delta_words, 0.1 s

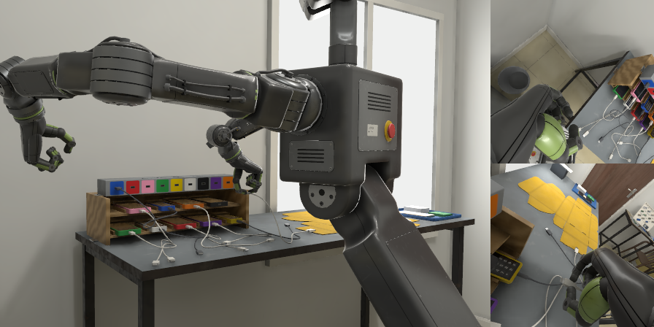R 11 172 1503, 3 100 4, 88 -4 47, 1, tips 18 35 106, 20 57 108, 7 45 63, -10 43 56, -22 42 51. L -391 39 1045, 61 42 67, 63 -77 -10, 6, tips 17 -32 106, 18 -62 108, 6 -43 74, -10 -40 66, -21 -39 59. Base. Camera 303, 0 5 100, 100 -1 0

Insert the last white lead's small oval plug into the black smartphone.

R left 42 down 21 away 5 ccw 6 close 1t502516491i502484490m500499501r500500500l500500500 L right 0 tipaway 0 open 1t500500500i500500500m500500500l499500499 B500500500
